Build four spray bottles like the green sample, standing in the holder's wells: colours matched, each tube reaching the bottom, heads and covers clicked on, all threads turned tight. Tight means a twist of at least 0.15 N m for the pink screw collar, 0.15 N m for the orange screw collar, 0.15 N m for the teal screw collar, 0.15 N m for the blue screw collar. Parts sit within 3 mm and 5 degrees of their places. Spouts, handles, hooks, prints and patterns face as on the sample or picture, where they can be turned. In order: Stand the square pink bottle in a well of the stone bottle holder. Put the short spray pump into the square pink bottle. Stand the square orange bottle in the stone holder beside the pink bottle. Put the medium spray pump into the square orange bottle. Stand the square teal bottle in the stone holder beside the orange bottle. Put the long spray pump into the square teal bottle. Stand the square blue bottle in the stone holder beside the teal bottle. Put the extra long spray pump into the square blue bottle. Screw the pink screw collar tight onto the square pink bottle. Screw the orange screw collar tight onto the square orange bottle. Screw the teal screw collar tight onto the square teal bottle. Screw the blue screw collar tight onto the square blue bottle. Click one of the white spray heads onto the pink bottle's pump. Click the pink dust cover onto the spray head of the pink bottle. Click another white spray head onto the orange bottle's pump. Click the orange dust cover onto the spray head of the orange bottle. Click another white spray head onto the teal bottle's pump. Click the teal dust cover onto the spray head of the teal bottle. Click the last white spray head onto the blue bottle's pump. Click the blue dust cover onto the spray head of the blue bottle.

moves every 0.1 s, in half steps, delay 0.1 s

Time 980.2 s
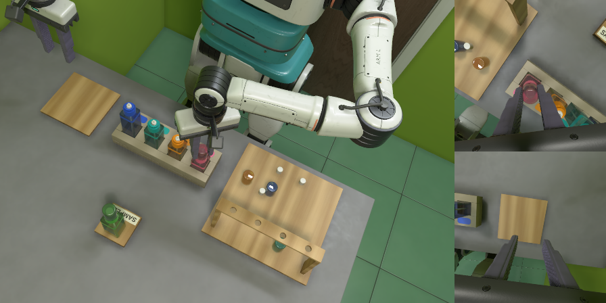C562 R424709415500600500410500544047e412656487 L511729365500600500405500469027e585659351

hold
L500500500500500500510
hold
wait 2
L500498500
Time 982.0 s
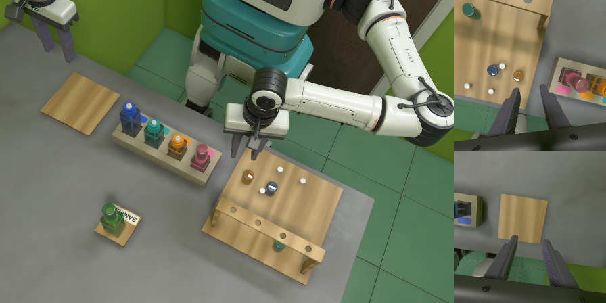C562 R424709415500600500410500544047e412656487 L539725362499600500401499513037e614657353

L565528495500534500500
L565528495500534498500
L565530495500536498500
L563528495500536500500
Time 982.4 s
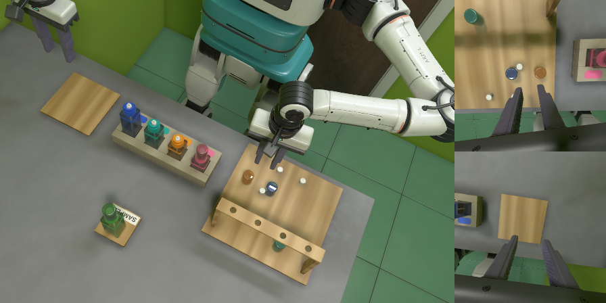C562 R424709415500600500410500544047e412656487 L552731361500600500407500536028e625659357

L565528495500534500500
L566528493498534500500
L561528494500536498500
L557526496500536498500
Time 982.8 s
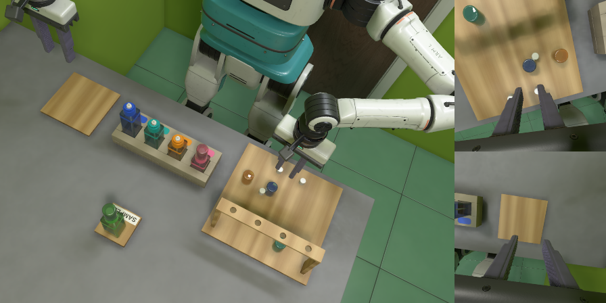C562 R424709415500600500410500544047e412656487 L567738359500600500422500562028e642661367

L551526495500536500500
L543524496500536500500
L531522498500534500500
L521520497498532500500
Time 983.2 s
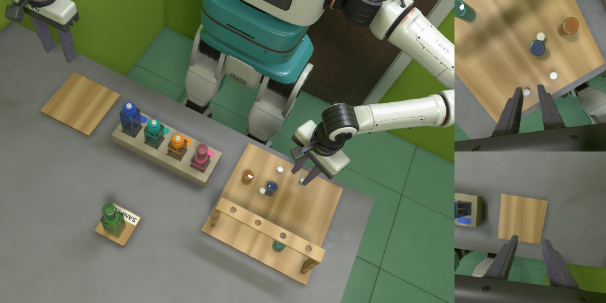C562 R424709415500600500410500544047e412656487 L576743359500600500439499579028e648661372

L512514498498526500500
L506510501500518498500
L500506500500510498500e499496496
hold
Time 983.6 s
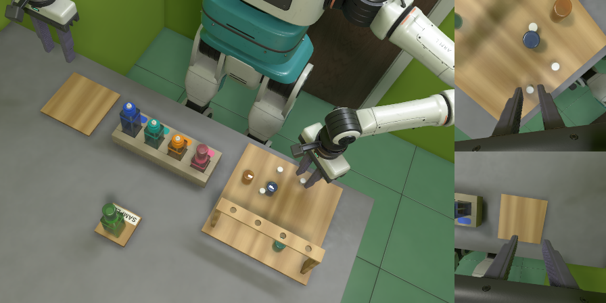C562 R424709415500600500410500544047e412656487 L579746358500600500454500589028e650662374

hold
hold
hold
L502510500
L502522500
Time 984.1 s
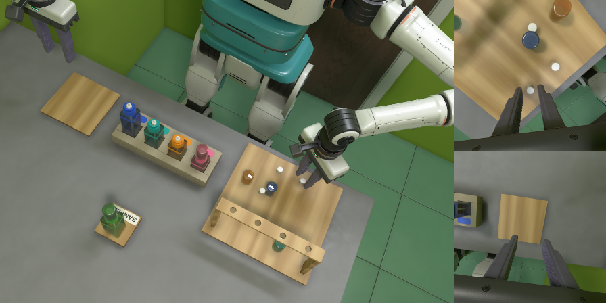C562 R424709415500600500410500544047e412656487 L578746358500600500454500589028e650661374

L502524500
L500518500
hold
L500502500
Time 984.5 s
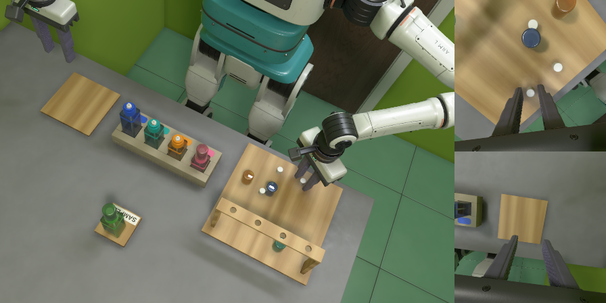C562 R424709415500600500410500544047e412656487 L579750358500600500454500589028e649662373

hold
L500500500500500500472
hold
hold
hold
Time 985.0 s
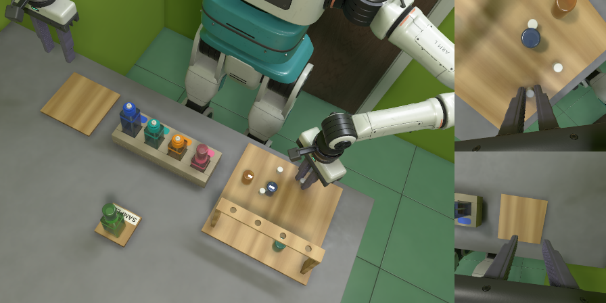C562 R424709415500600500410500544047e412656487 L579750358500600500454500589015e649662373

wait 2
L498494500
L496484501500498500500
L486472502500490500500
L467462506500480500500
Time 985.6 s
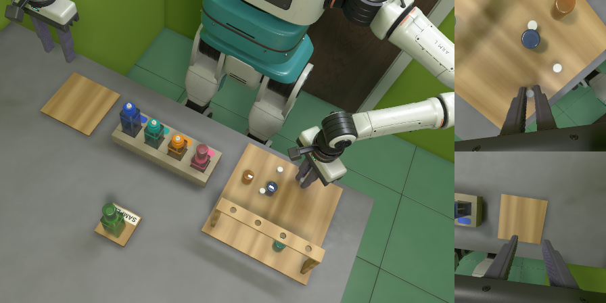C562 R424709415500600500410500544047e412656487 L578749358500600500454500589015e649662373

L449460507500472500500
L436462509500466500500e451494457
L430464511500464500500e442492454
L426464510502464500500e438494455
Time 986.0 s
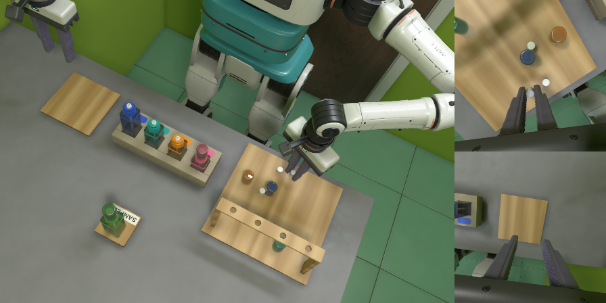C562 R424709415500600500410500544047e412656487 L566739360500600499434501575015e638661364

L426466512502464500500e431490456
L426468512500464500500
L428464510500464502500
L428464510500464502500
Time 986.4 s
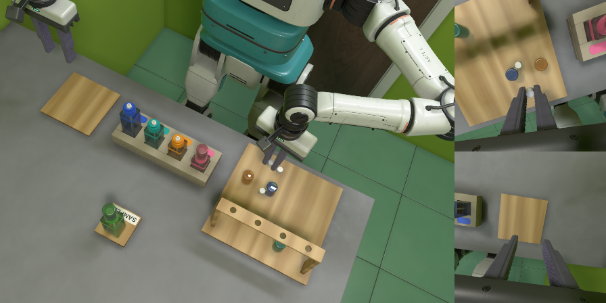C562 R424709415500600500410500544047e412657487 L550732363501600500416500555015e622659356

L428466512500464500500
L426466512500464500500
L424466512500464502500
L426468510500464502500
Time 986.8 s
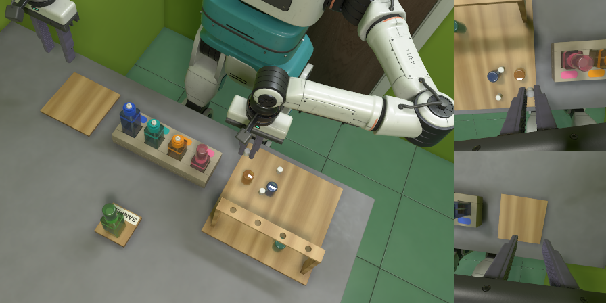C562 R424709415500600500410500544047e412657487 L536725365501600500406501533015e609656352

L426468510500464502500
L424470512500464502500
L424474512500464500500
L424476512500464500500
